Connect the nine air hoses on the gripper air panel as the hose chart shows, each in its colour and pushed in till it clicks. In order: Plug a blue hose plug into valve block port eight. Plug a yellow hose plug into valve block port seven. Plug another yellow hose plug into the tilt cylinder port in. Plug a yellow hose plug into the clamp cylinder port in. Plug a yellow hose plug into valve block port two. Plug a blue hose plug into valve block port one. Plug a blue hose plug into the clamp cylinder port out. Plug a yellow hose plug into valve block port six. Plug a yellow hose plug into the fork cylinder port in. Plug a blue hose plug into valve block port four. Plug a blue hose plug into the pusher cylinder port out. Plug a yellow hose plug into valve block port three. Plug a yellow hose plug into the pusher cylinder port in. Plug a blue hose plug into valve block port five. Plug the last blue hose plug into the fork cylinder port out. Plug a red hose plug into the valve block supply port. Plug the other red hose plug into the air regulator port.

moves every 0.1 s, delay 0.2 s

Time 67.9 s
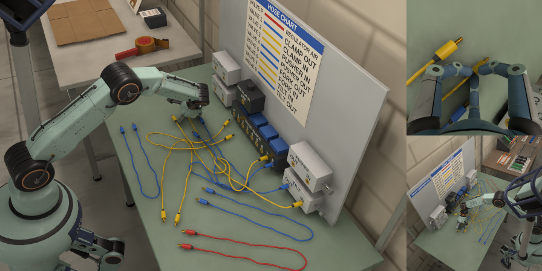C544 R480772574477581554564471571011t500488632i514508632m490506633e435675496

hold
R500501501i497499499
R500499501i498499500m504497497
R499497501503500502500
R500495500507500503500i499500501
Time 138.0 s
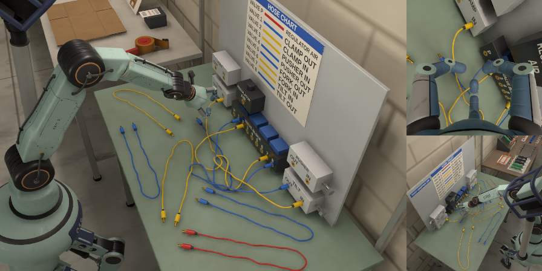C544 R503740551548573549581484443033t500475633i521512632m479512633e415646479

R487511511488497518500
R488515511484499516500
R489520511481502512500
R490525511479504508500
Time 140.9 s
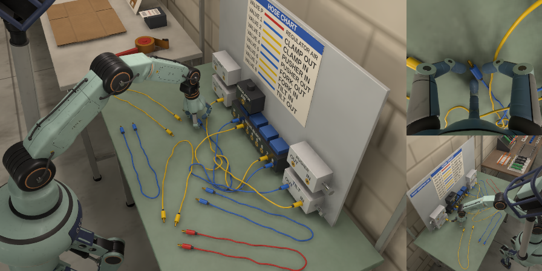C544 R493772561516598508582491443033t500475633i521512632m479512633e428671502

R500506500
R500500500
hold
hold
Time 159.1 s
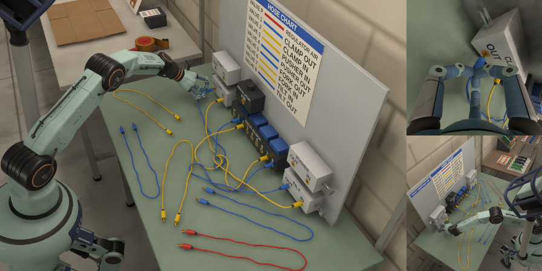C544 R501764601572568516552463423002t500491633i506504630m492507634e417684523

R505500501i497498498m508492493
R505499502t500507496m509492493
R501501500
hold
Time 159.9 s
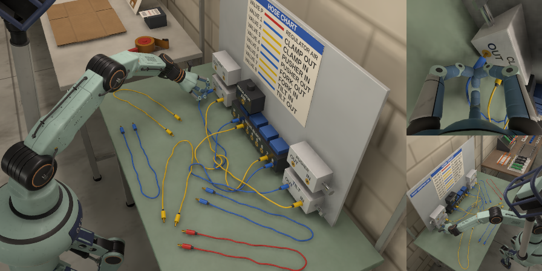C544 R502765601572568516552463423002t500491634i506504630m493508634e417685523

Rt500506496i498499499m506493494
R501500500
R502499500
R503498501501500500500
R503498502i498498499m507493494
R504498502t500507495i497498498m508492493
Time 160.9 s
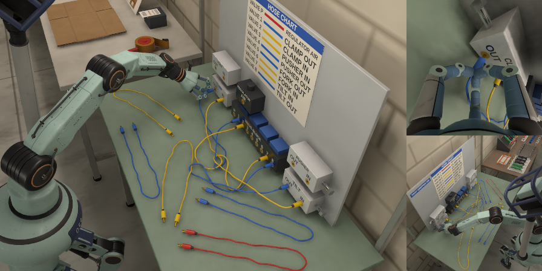C544 R502764601572568516552463423002t500491633i506504630m493508634e417685523

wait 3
R501500500
R503499501t500509494i494496496m511490490
R506497502500500499500t500510493i493496495m512490489
R509496503
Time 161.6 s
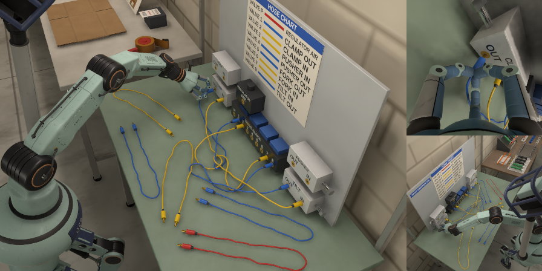C544 R502765601572568516552463423002t500491633i506504630m493508634e417685523

R511498503
R510499503
R511500503
R512501502
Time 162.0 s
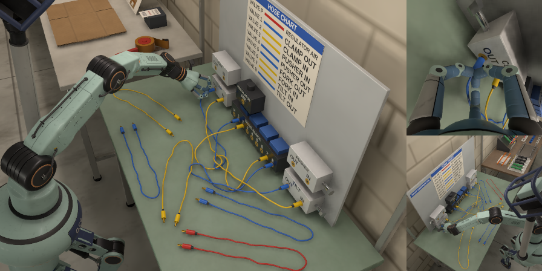C544 R504763602572568516552463423001t500491633i506504630m492508634e418686524

R510500501
R511500501
R511500502
hold
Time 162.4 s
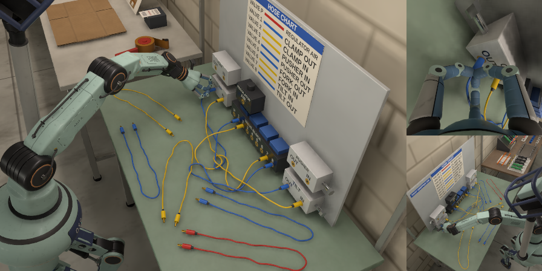C544 R505763603572568516552463423001t500491633i506503629m492507634e418688524

hold
R507500499501500499500
R502500497t500506496i497499499m508493493
R501500497t500498498i504502502m499498497
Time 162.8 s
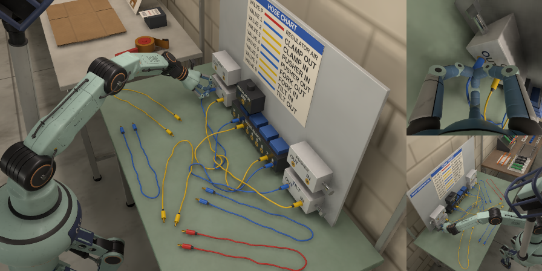C544 R505763603572568516552463423002t500491633i505503629m492507633e418688524

Rt500493499i509505503m494501499
R499499497t500493499m492502499
R496496497t500493500i507504502
R493489497t500497501i504503502
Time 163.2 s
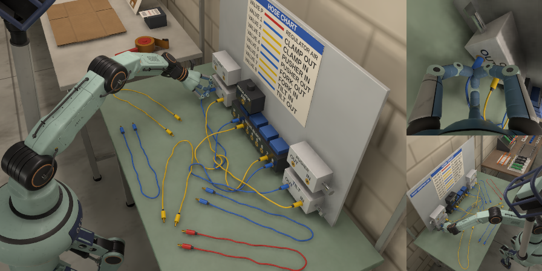C544 R505763602572567517552463423005t500488632i508504630m492506632e418686523

R490483496t500498501i503502501m497502501
R485477493
R481472490500502500500t500499500m499501500
R474469483500507501500
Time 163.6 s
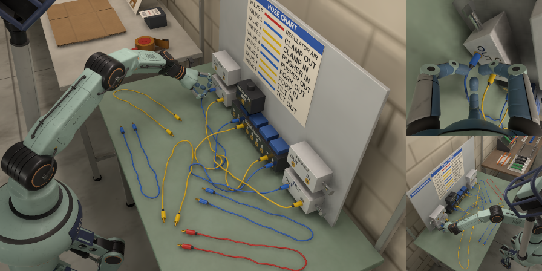C544 R502759600572567517552463423020t500482633i515509633m485509632e417681522

R469469476500512503500
R466474470500517504500
R467483468501521504500
R468491467501525505500
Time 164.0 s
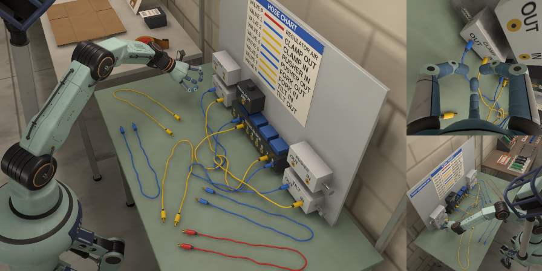C544 R491746593573568511545465418022t500481633i516509633m484510632e410667516

R471497467501526505500
R472503466501527505500
R474507466501528506500
R476512466500528506500
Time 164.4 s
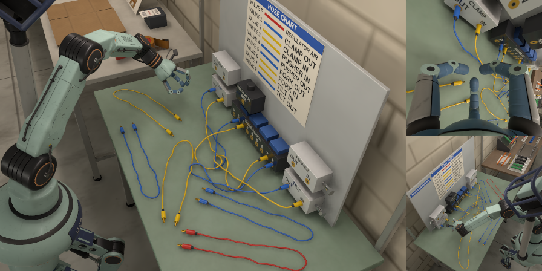C544 R478742578568572489518469407022t500481633i516509633m484510632e405659513

R478518465500527506500
R480525465501525505500
R483530466501523504500
R488533470500518504500
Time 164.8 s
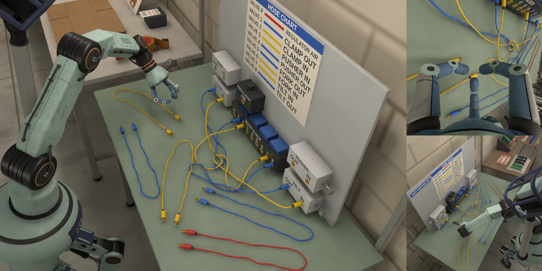C544 R467747563553578466483471406022t500481633i516509633m484510632e404658512

R493533476500511503500
R498527485500505501500
R500520491500502501500
R501514495
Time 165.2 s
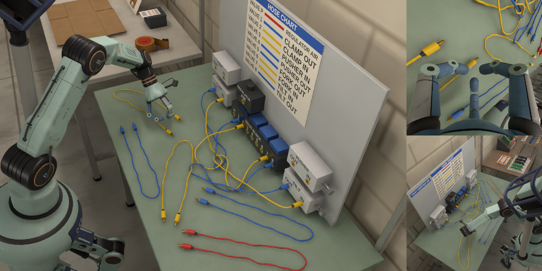C544 R461758551540580456462471412022t500481633i516509633m484510632e408661512

R501508497
hold
R500501500
hold
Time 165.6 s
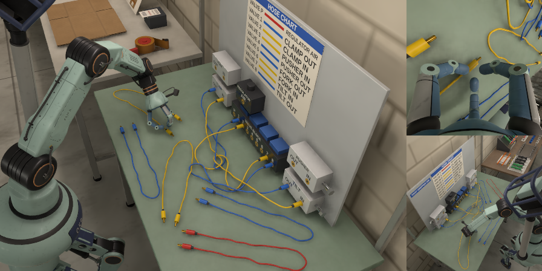C544 R461767547538581455460470413022t500481633i516509633m484510632e409663513

hold
R500500501
R499500503
R498500504
R499501504500501499500
R500503501
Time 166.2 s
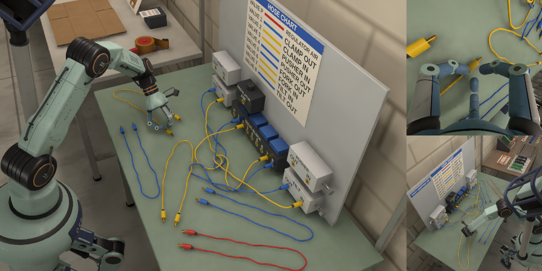C544 R461767548538581455460470413022t500481633i516509633m484510632e409663513

R501504499500500500500
R502505498
R502505498
R501505499
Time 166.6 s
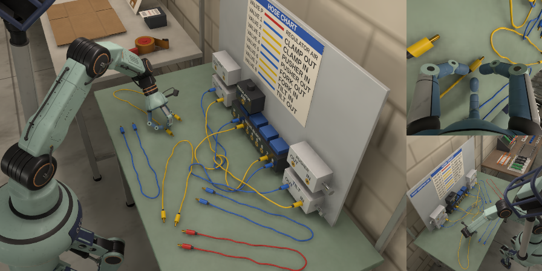C544 R461768548538581455459471414022t500481633i516509633m484510632e409664514

R500505500
R500506500
R500506500
R500506500
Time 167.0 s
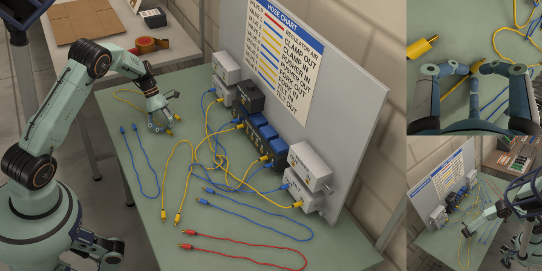C544 R462770548538581455459471414022t500481633i516509633m484510632e410665515

R500506500
R500500500
hold
hold
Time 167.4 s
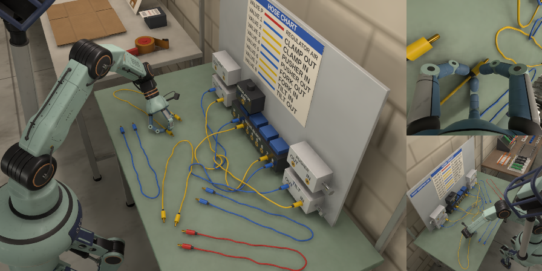C544 R462772548538581455459471413021t500482632i516509633m484510632e410666515

hold
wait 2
R500501499t500505500i495497499m504497500
R500502499
Rt500505500
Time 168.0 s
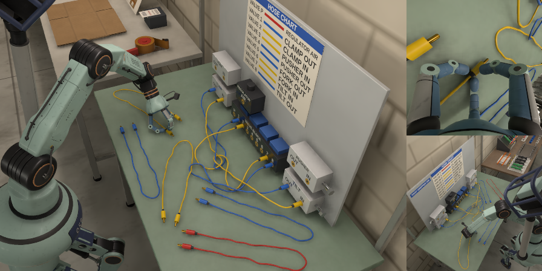C544 R462772548538581455459471414022t500481633i516509633m484510632e410666515

Rt500504500i496498500m504498500
Rt500504500i500501500m504498500
Rt500504500m500501500
R500502501t500504500m500500499
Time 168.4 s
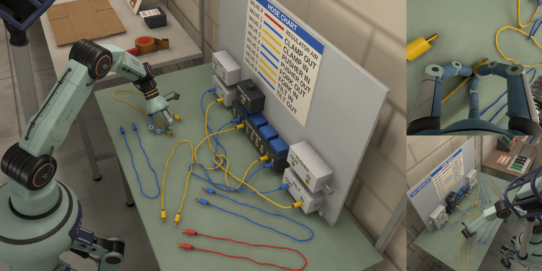C544 R462772548538581455459471414012t500487632i513507633m487507633e411666515

Rt500501499i496497498m503498498
Rt500501498i494495497m506496497
hold
Rm505497497
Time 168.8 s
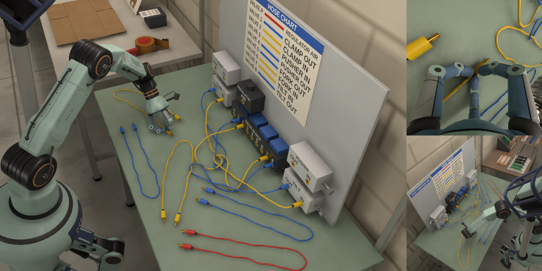C544 R461772548538581455459471414011t500490633i513508632m488508633e410666515

Ri495498498
Rt500502498i496499499
hold
Rm504497497
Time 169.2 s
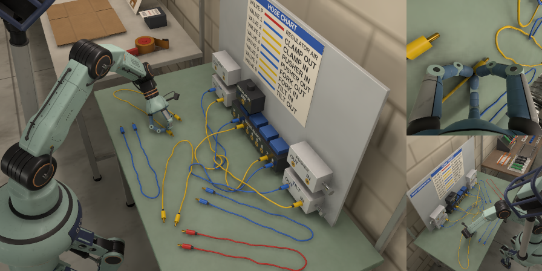C544 R461772548538581455459471414009t500489632i512506631m489507632e410666515

R501501499i497500500
R501499499
R500497500497500498500
R500495500494500495500t500503498m504497497
R500493501491500492500i498499499m504496497
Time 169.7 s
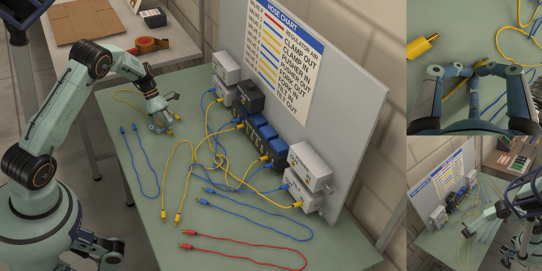C544 R461772548538581455459471414008t500489632i511506631m489506632e410666515

R500489501489500491500t500505497i497498499m505495496
R502484499492499494500i497497498m506495496
R505478495496498497500m506494495
R512475487498494500500i495497497m507496496
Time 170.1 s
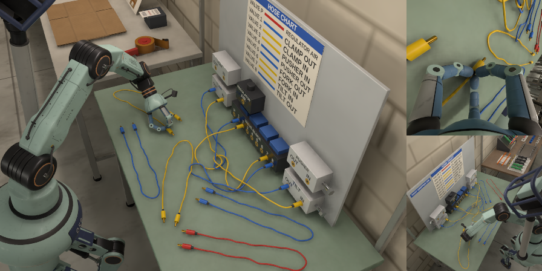C544 R462769548545571445456465418007t500489632i509506631m490506632e409669519

R520476480496489501500
R526478474494484501500t500504499i499500500m505497497
R531482471493481501500t500505498i498499499m506496496
R534486469493478502500i498499499m506495495
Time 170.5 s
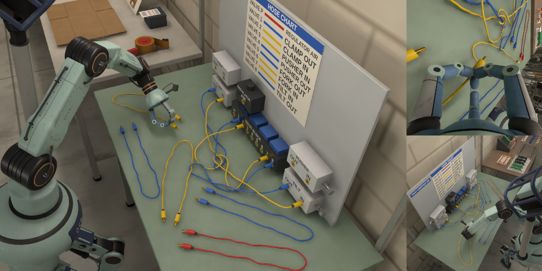C544 R467758542552567446463461416003t500490632i506503629m491506632e408663514

R535490469493478502500t500506496i496498498m508494494
R534494470493478502500i495497497m509493493
R535496470493478502500t500507495m510493492
R535498471493478501500
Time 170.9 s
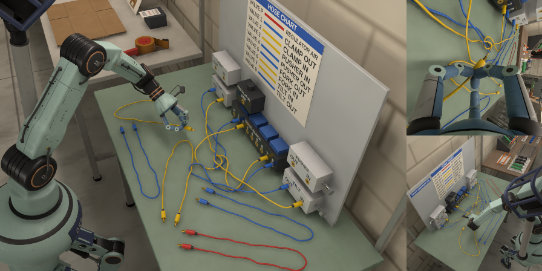C544 R482752530565563458491451413002t500491632i506504629m491507633e410653501

R536500472493478501500i495497497
R538502473493479502500
R539503474494480502500
R540506475495481501500
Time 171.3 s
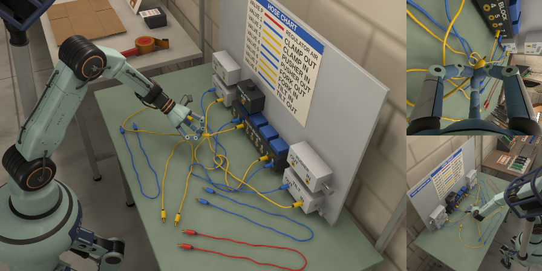C544 R496751519574561472517443420002t500491632i506503629m491507633e413649489

R541508477495481501500
R545512479495483501500
R546515483495485501500
R542517489497490500500
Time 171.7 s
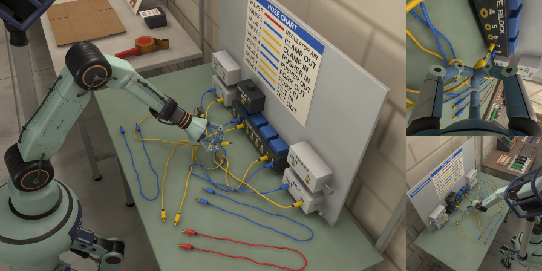C544 R513753508579561489540436434002t500491632i505503629m491507633e420650480

R536517495499494500500
R527514500
R519510503
R512507504
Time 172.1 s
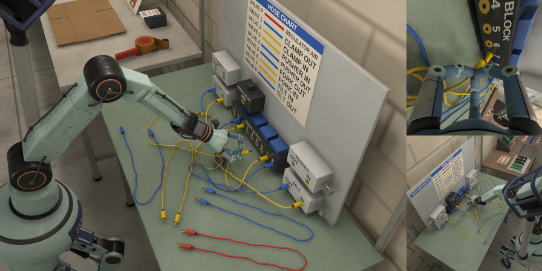C544 R533760502579562500553433448002t500491632i505503629m491507633e430658477

R507505502
R503502501
hold
hold
